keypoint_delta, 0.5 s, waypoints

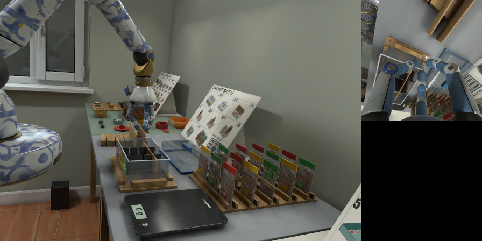R -115 246 968, 5 100 4, 94 -6 32, 19, tips 0 -18 147, 15 9 146, -16 9 147. Base. Camera 367, 2 21 98, 100 -9 0

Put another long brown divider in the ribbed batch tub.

R450520655495499499487503494t500500500i500500500m500500500
